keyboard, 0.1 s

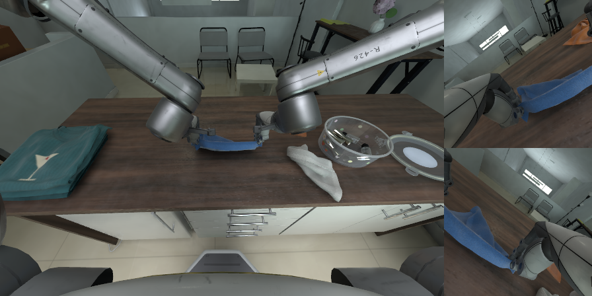R 137 395 394, -4 100 8, -11 -8 99, 0, tips 16 36 134, 24 50 134, 8 51 135, -11 51 131. L -95 397 377, 3 100 9, 4 9 -100, 0, tips 19 -49 130, 19 -66 135, 6 -61 134, -11 -59 131. Base. Head 0 49. Camera 1379, 0 75 66, 100 0 0

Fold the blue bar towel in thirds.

R> r13 w3 L> r13 w4 i1
